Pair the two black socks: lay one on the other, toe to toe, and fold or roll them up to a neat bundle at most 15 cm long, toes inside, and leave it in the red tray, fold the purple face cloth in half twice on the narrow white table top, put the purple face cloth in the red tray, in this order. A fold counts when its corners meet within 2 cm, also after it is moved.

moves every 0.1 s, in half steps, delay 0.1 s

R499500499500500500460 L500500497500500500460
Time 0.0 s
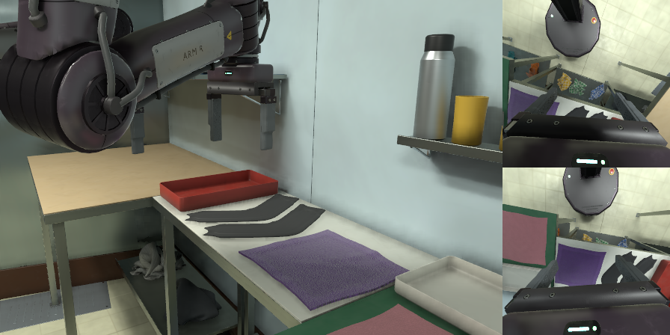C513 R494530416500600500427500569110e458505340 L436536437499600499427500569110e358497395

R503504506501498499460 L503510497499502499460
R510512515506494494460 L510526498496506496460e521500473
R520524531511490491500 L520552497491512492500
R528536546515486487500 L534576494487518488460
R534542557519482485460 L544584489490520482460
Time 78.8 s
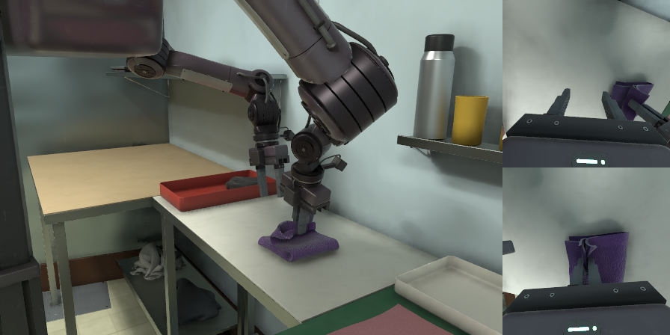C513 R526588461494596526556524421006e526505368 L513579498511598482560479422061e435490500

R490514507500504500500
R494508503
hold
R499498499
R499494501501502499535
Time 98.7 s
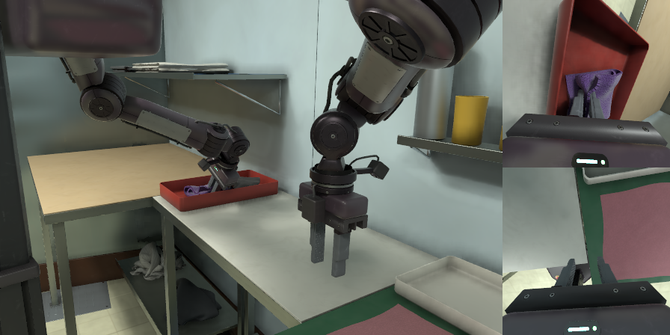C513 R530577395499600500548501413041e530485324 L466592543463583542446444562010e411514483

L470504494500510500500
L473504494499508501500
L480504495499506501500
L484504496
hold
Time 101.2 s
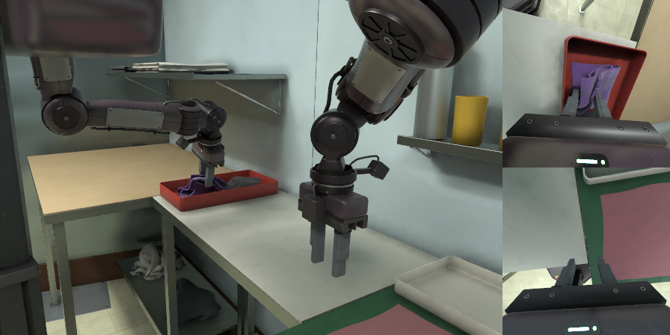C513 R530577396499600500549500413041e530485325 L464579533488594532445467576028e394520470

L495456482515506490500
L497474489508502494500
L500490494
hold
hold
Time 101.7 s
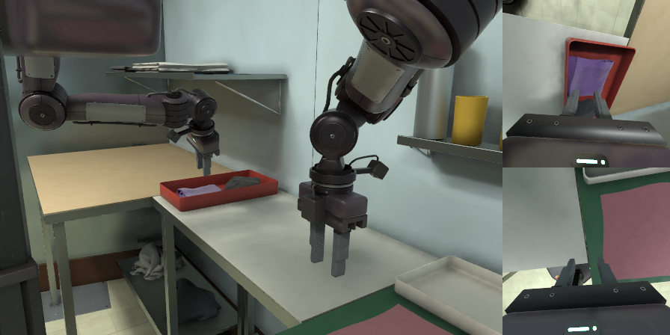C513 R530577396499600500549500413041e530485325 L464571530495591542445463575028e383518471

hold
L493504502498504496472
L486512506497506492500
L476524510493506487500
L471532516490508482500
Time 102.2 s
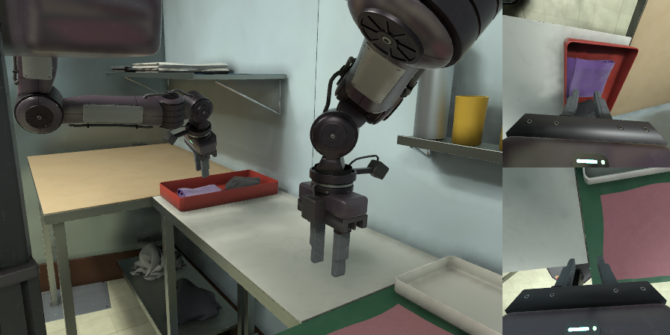C513 R530577396499600500549500413041e530485325 L462573531500592540446467577023e383519467

L468534516490508482500
L468530513491508483500
L476522510494506489500
L485514505496504493500
L492506503
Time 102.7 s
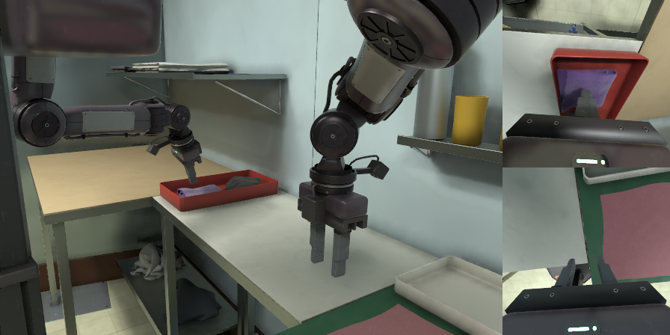C513 R530577395499600500549500413041e530485325 L455581534516594531448482583000e391524446

hold
hold
hold
L500502503
L503508508496498502500
L505516513492498503500
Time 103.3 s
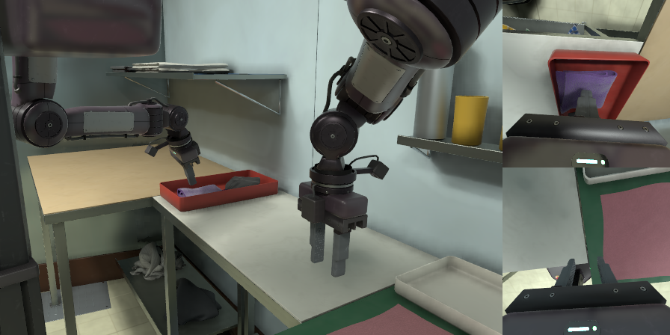C513 R530577396499600500549500413041e530485325 L455582535517594530448483584000e392524445

L507520515489498503500
L507524515487500505500
L507526513489500506500
L504526510489498506500
L502524507490498504500
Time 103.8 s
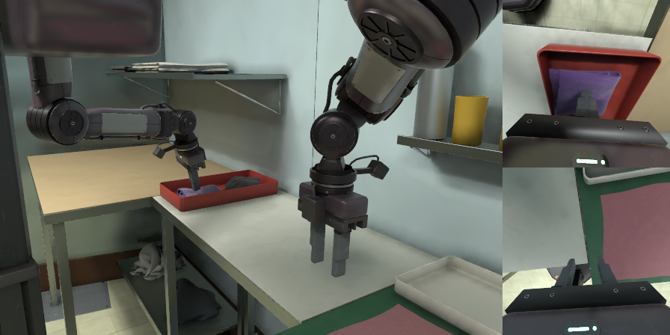C513 R530577396499600500549500413041e530485325 L457588539513597520448489585000e400524452

L500518506492498503500
L499510501
L499504499499500501500
hold
L497502500
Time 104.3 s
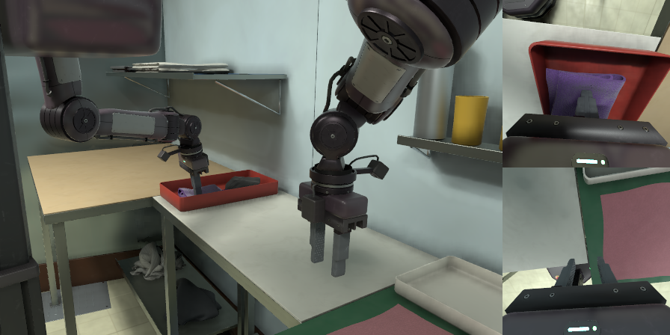C513 R530577396499600500549500413041e530485325 L458592540509598515447493584000e404524457

hold
L499502499
L497502500
L494502506
L490502513
L486502520
L485502522
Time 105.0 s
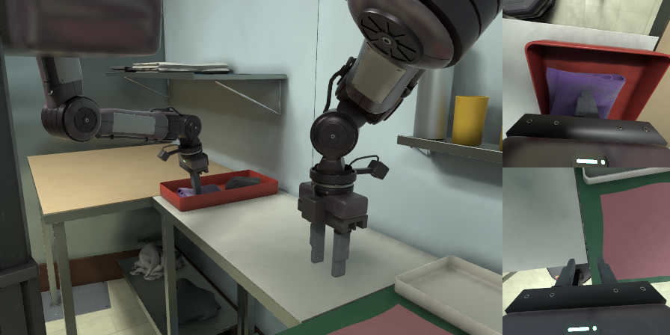C513 R530577395499600500548500413041e530485325 L457592541509599514447493585000e404523458

L485502522
L488502519
L490502513
L493496504501500499500
L493486499503500497500
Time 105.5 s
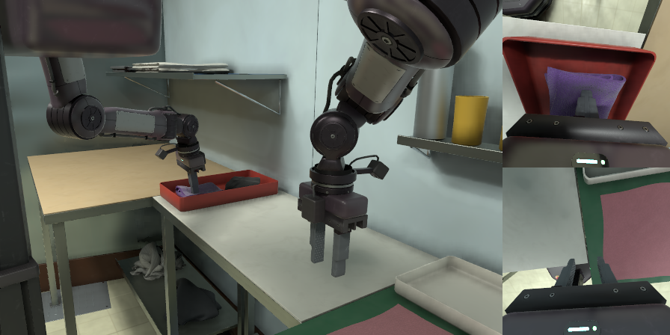C513 R530577396499600500549500413041e530485325 L455592546509599514447493585000e405523461

L494474489507502496500
L498460476513502493500
L501458465514502491500
L501464459513502490500
L503474465511500491500
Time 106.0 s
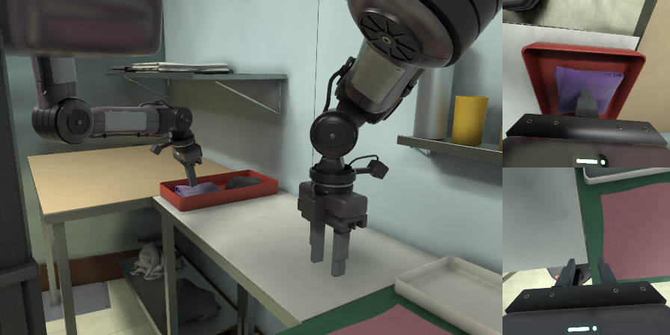C513 R530577396499600500549500413041e530485325 L454584542515596522448489584000e401524451

L502484477507500496500
L498494487503500497500
L498498496501500499500
hold
hold
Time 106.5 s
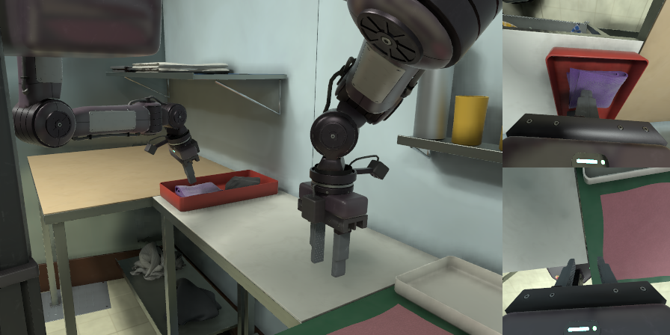C513 R530577396499600500549500413041e530485325 L455581536519594528447486584000e396524444

hold
L501502493494500500500
L504506487487500505500
L507510479480500509500
L509516473475500509500
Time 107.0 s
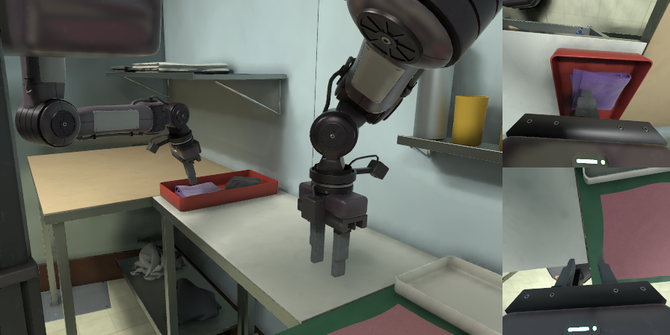C513 R530577395499600500549500413041e530485325 L456581534517596522448490585000e398524445

L511522471472498509500
L509524473471498511500
L505528477479500508500
L504532482487500505500
L501532487493500502500
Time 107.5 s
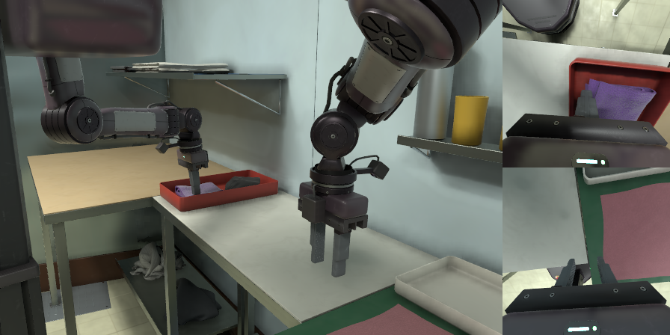C513 R530577396499600500549500413041e530485325 L459589527508600499447505585000e408524450

L500528494
L500522497
L500514500
hold
hold
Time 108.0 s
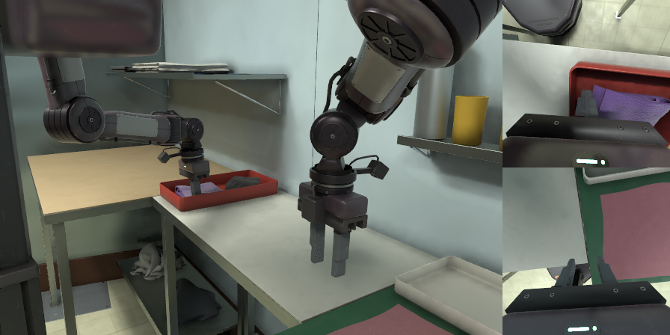C513 R530577395499600500549500413041e530485325 L459595526508600497447507585000e408524451

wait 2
L497502500
L497504500
L496504499
L490502499
L486502503
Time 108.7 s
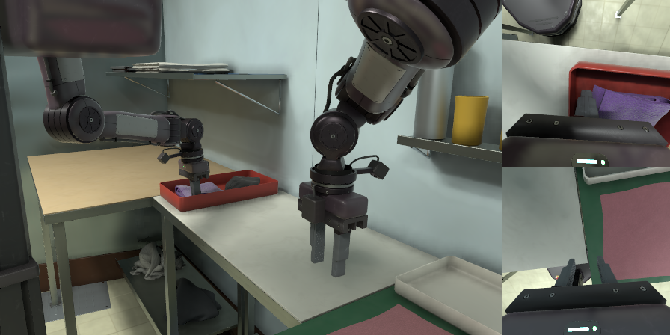C513 R530577395499600500549500413041e530485325 L459595526508600497447507585000e408524451

L483502506
L483502509
L485502510
L489502509
L492502506
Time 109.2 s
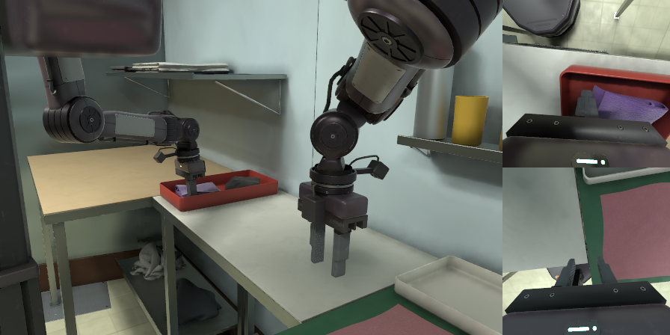C513 R530577395499600500549500413041e530485325 L456595528508600497447507585000e408524452

hold
hold
hold
L500502497
L503502491
L505502489
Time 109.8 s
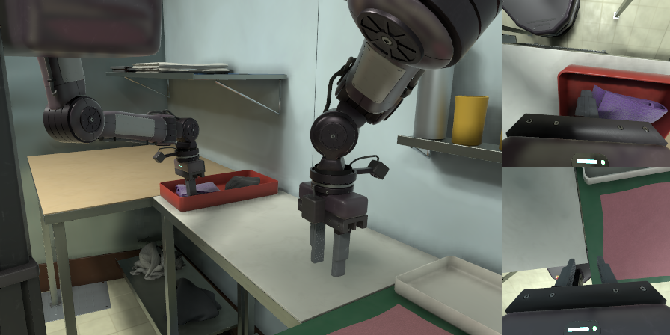C513 R530577396499600500549500413041e530485325 L456595528508600497447507585000e408524452

L507502487
L507502487
L504500490
L500492494
L499480499
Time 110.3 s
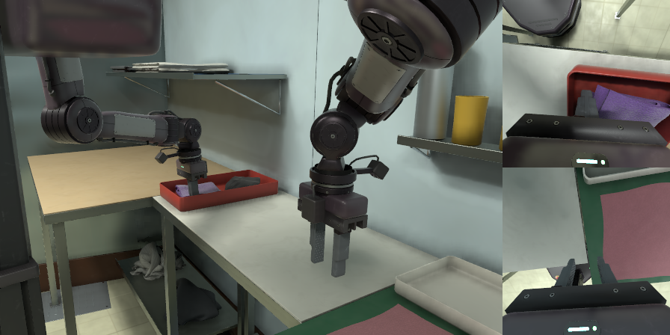C513 R530577396499600500549500413041e530485325 L458595525508600497447507585000e408524451

L499462504501500499500
L497452509504500496500
L497468506
hold
Le499498513
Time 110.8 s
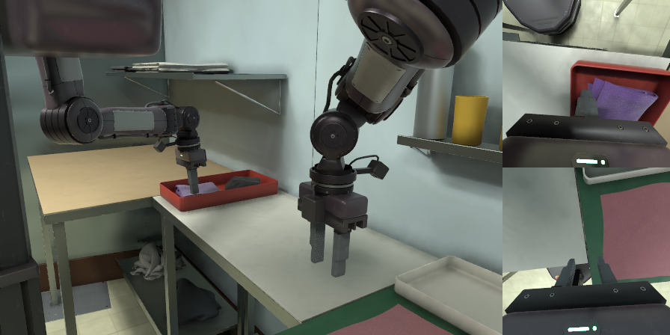C513 R530577395499600500549500413041e530485325 L458586526510600499447506585000e408524448

L500500500500500500540
L497490509506500494540e496500502
L495474520515502484540e495502485
L491468533522502477540e494502480
L487476540524502475540e494500486
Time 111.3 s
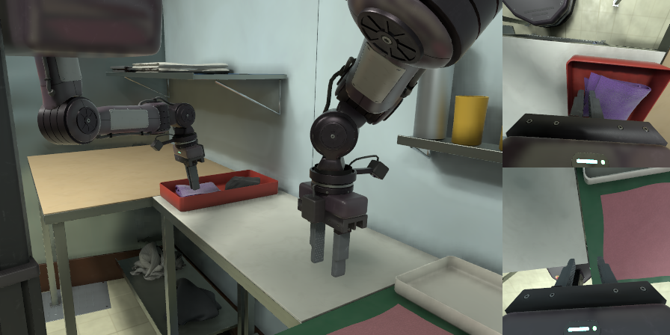C513 R530577396499600500549500413041e530485325 L457583530517598507448503586016e407524448

L487486543524502475540e494500492
L487494543521502478540e494500494
L488498536517502483540
L492498523511500488540
L496500510506500494529
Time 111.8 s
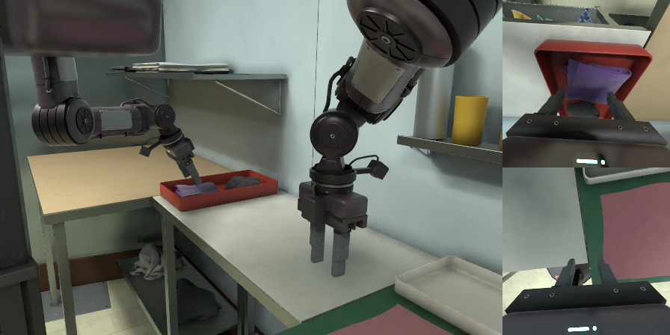C513 R530577396499600500549500413041e530485325 L455580541536590524450497587088e406524445

hold
hold
L497498500500500500460
L496502499497502506460
L493504499495504511460
L491508497488506519500
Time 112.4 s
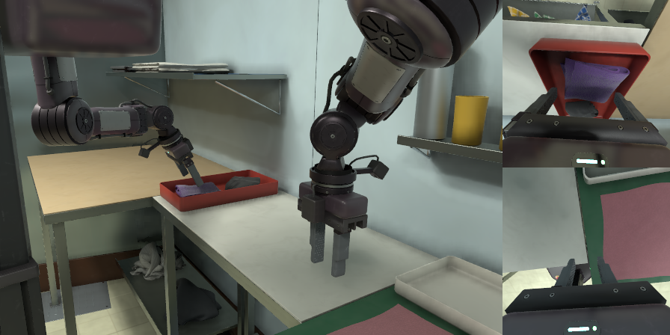C513 R530577396499600500549500413041e530485325 L454581541536590524451497587110e405524446

L490512496484508526500
L490512499482508527460
L489512497482508524460
L491508497488506519467
L494502497493504513500
